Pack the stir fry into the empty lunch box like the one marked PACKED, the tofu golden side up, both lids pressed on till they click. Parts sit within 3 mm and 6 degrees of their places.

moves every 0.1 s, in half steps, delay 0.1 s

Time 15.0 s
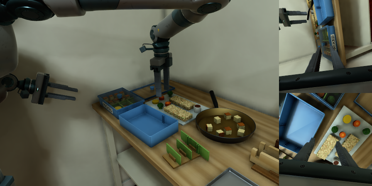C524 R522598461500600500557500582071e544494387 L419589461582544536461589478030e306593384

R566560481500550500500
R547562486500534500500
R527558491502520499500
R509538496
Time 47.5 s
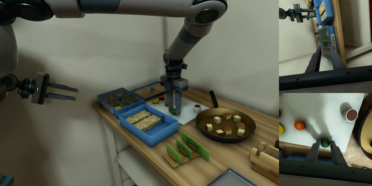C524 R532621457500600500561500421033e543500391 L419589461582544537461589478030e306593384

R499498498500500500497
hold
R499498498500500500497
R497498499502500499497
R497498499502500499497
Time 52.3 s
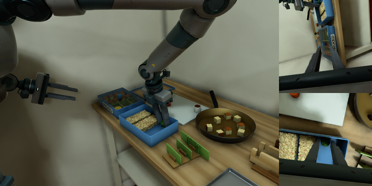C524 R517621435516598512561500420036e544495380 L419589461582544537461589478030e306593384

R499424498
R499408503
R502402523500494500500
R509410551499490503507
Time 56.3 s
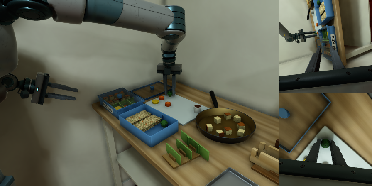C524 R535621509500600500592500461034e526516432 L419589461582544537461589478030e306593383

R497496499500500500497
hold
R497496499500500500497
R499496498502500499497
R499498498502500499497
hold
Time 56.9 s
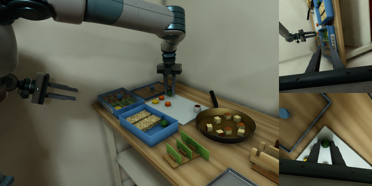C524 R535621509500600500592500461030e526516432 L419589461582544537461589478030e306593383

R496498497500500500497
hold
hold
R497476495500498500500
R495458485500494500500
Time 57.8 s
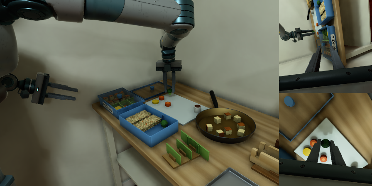C524 R533614500500600500596500472030e532511424 L419589461582544536461590478030e306593383

R478480371500454500500
R477482369498454501500
R477482369498452501500
R477482369498452501500
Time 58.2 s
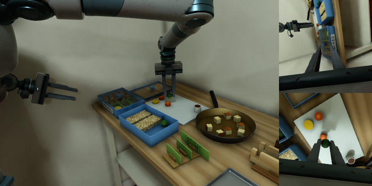C524 R530611477501600501600499500030e540504405 L419589460582544536461590478030e306593383

R476482367499452503500
R477482369499454503500
R477482369498454501500
R477482369498454501500
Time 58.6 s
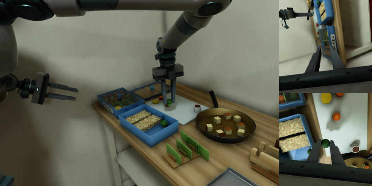C524 R526608454501600501596499529030e543495387 L419589461582544536461590478030e306593384

R478484371498454501500
R479488379498456501500e497450419
R482502402498464501500
R487514431501476502500
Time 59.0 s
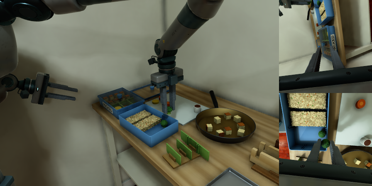C524 R522606432501600500584499554030e544485372 L419589460582544536461590478030e306593384

R491516462
R497508484498494501500
R497502495498498501500
hold
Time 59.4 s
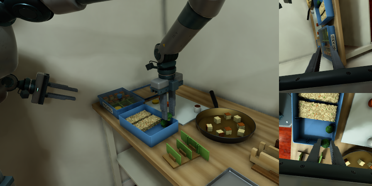C524 R521608426500600500579500561030e543483367 L419589461582544537461589478030e307594384

hold
hold
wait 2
R499518498
R499538498
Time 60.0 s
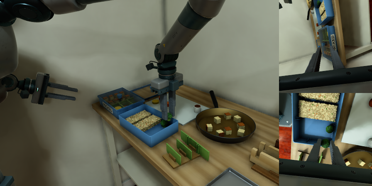C524 R521608426500600500579500561030e543483367 L419589461582544537461589478030e307594384

R499556498
R498562501
R499556498
R497546499
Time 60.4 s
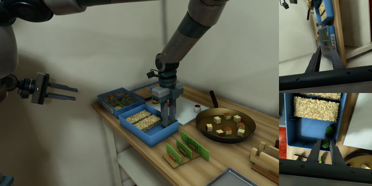C524 R521618426499600500580501561030e544487372 L419589461582545537461589478030e307594384

R496526497
hold
hold
hold
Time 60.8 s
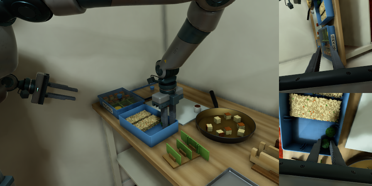C524 R521623426500600500580500561030e544491376 L419589461582544537461590478030e307594384

hold
R499500498500500500505
hold
hold
hold
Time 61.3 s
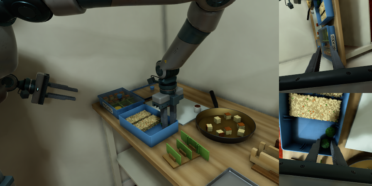C524 R522623426500600500580500561035e544491376 L419589461582544536461589478030e307594384

R497484499
R497460499
R486436489
R464418471
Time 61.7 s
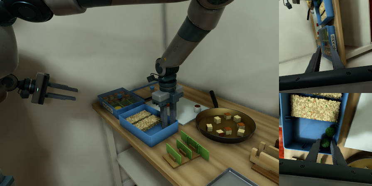C524 R522620426500600500580500561035e544490375 L419589461582544537461590478030e307594384

R447436459
R443482456
R455528466
R473554480
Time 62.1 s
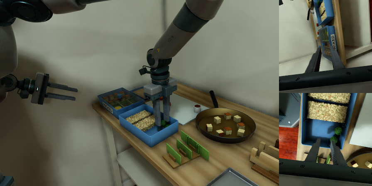C524 R513612420500600500580500561035e543483368 L419589460582544537461590478030e306594384

R488558493
R496556497
R500542500
R505522502
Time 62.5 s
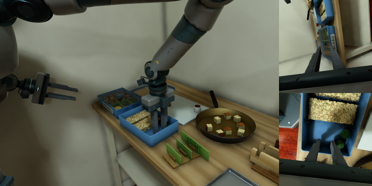C524 R511622418500600500580500561035e544489373 L420589461582545536461589478030e307594384

R510506506
R513500509
R511498508
hold
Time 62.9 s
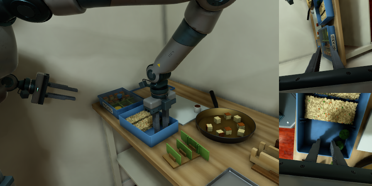C524 R513624420500600500580500561035e544491375 L419589461582544537461590478030e307594384

hold
hold
hold
R496488497
R494474496
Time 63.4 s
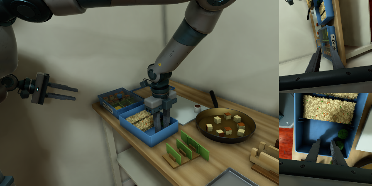C524 R514624420500600500580500561035e544491375 L419589461582544537461589478030e307594384

R495450498
R499430507
R506422535
R514428566499500498505
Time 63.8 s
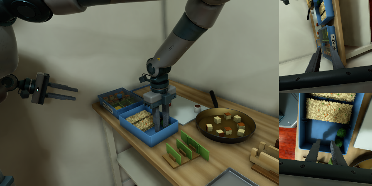C524 R513617420500600500580500561035e544487372 L419589461582544537461590478030e307594384

R522454601
R527482625
R528502637
R529508639e499556589
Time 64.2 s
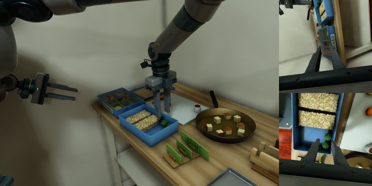C524 R517608436500600500580500561040e544488375 L419589460582544537461590478030e307594384

R529508639e494548598
R531508638502500499500e489542601
R530508636e483548599
R528512627e479546595
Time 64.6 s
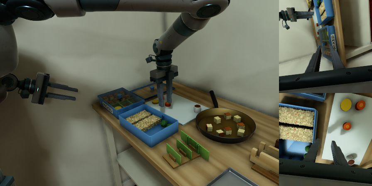C524 R523610461500600499580501561040e543497392 L419589461582545537461589478030e306593384

R521522599e478540584
R514528566
R508522531
hold
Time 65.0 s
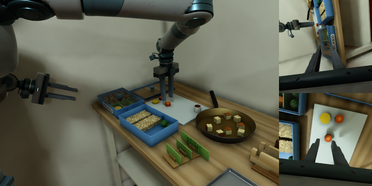C524 R527614480499600499580501561040e539504407 L419589461582545537461589478030e306593383

R498500501
hold
hold
hold
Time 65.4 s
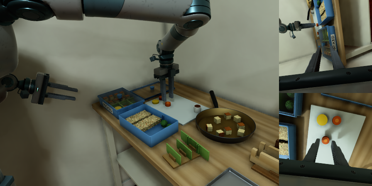C524 R528615481500600500580500561040e539505408 L419589460582544537461590478030e306593383

hold
R499512498
R498528496
R498538496
R499536498
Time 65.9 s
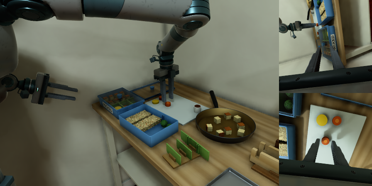C524 R528617481500600500580500561040e538507409 L419589461582544537461590478030e306593383

R497522499
R499510498
hold
hold
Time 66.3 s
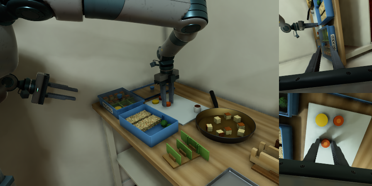C524 R528623481500600500580500561040e538509410 L419589461582544537461589478030e306593383

hold
R497496499500500500497
hold
R497496499500500500497
R499496498500500500497
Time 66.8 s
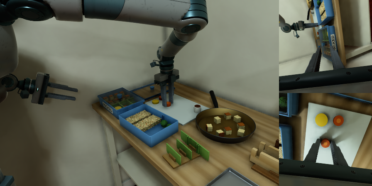C524 R528623481500600500580500561037e538509411 L419589461582544536461589478030e306593383

R499498498500500500497
R499498498500500500497
R496498497502500499497
R496496497502500499497
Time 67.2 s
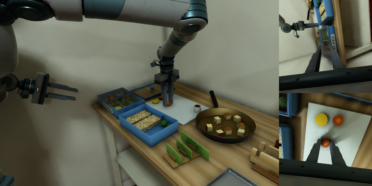C524 R528623481500600500580500561031e537509411 L419589461582544537461589478030e306593383

R496496497500500500497
R499496498500500500497
hold
R499498498500500500497
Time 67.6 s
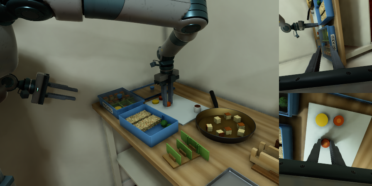C524 R528623481500600500580500561029e538509410 L419589461582544537461590478030e306593383

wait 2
R497496499
hold
R496486497
R497468493
R492452470
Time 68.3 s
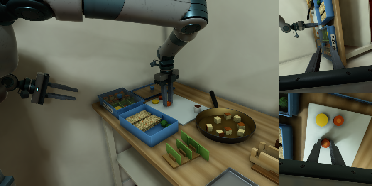C524 R528622481500600500580500561029e538509410 L419589461582544536461589478030e306593383

R483446433
R474452395
R467458372
R464464362
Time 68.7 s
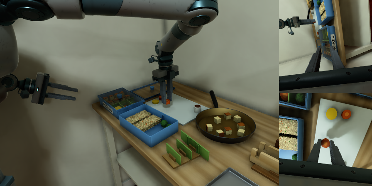C524 R525613469500600500580500561029e541503400 L419589461582544536461590478030e306593383

R463466358
R464466355
R464466355
R465470357
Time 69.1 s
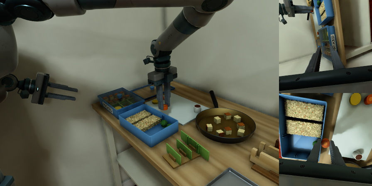C524 R519607444501600501580499561029e544493382 L419589461582544536461590478030e306593384

R465480364
R470500388e493462439
R479524424
R487532460
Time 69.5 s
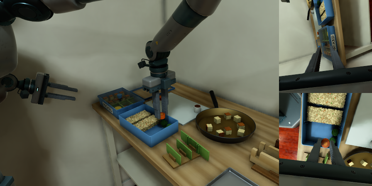C524 R514605422500600500580499561029e543482367 L419589460582544536461590478030e306593384

R494524483
hold
hold
hold
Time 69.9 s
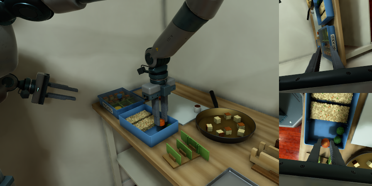C524 R513609419500600500580500561029e543483366 L419589461582545536461589478030e306593384

R497518499
R496538502
R496558502
R498562501
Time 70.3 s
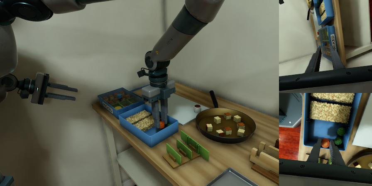C524 R513614419500600500580500561029e543484368 L419589460582544537461590478030e306593384

R498558496
R496544497
R498526496
hold
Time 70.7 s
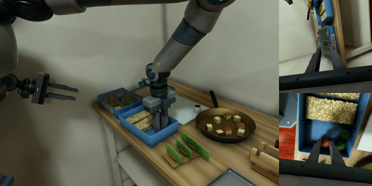C524 R512624419500600500580500561029e544490375 L419589461582544537461589478030e306593384

hold
hold
hold
R499500498500500500507
hold
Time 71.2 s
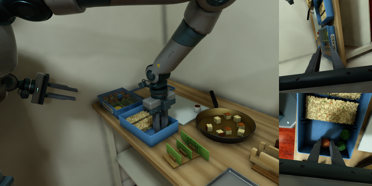C524 R512624419500600500580500561029e544491375 L419589461582544537461589478030e306593384

hold
R497498499
R497484499
R497460499
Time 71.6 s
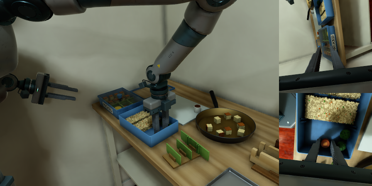C524 R513625419500600500580501561036e544491376 L419589461582544537461589478030e306593384

R499432512502506499500
R502414532502514499500
R504422564500524500504
R508450596500534500500
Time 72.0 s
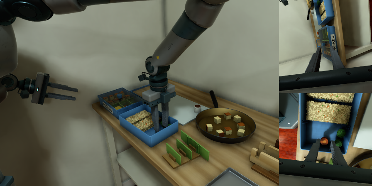C524 R513615421500600500582500558036e544486371 L419589461582544537461590478030e306593384

R512480621500544500500
R511496634500548500500
R512502636500550500500
R512502636500550500500
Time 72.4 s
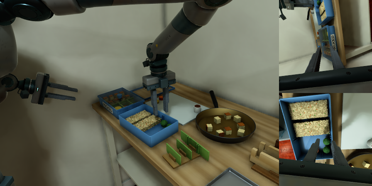C524 R515609441500600500593500537040e544491379 L419589461582545537461589478030e306593384

R511502634501550497500e489542601
R511500634501550497500e483540604
R512500636501550497500
R513502633502550499500
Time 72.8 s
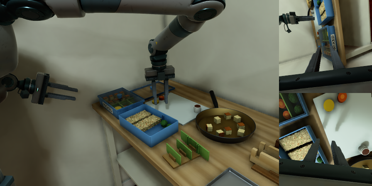C524 R517610465500600500600500507040e542499396 L419589461582544537461589478030e306593383

R513504633502550499500
R514504631502548499500
R511510615501542497500
R506522586501532497500
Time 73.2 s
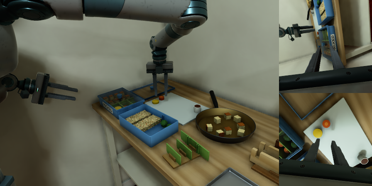C524 R520611489499600499597501476040e537507414 L419589461582545537461589478030e306593383

R503524552501520497500
R501516521
hold
R499498498502500499500
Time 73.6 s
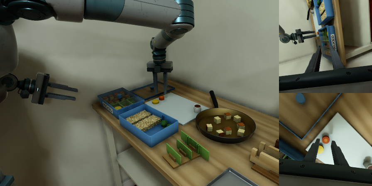C524 R521615501500600499592500461040e532511425 L419589461582545537461589478030e306593383

hold
hold
hold
R499514498
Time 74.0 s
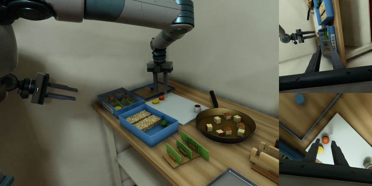C524 R521615501500600500592500461040e532512425 L419589460582544537461590478030e306593383

R499528498
R499538498
R497534499
R498524496
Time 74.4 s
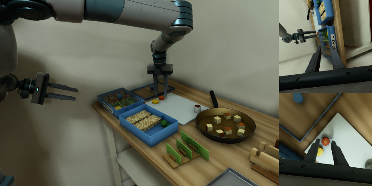C524 R522619501500600500592500461040e531514426 L419589461582544537461589478030e306593383

hold
hold
R497496499
R497496499500500500497
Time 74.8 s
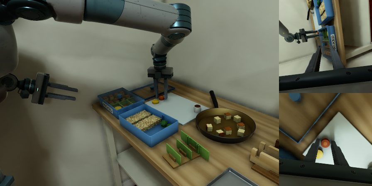C524 R522623501500600500592500461040e530515426 L419589461582544537461589478030e306593383

hold
R497496499500500500497
hold
R497496499500500500497
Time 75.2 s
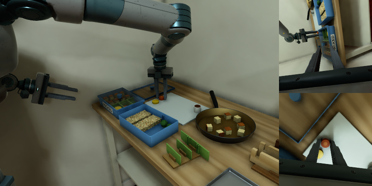C524 R522623501500600500592500461034e530515426 L419589461582544536461589478030e306593383

hold
R499498498500500500497
hold
R499498498502500499497
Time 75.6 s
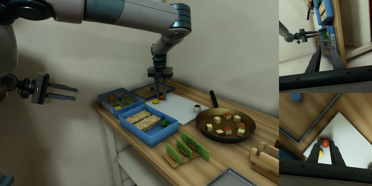C524 R522623501500600500592500461029e530515426 L419589461582544537461589478030e306593383

hold
hold
R498498496500500500497
hold
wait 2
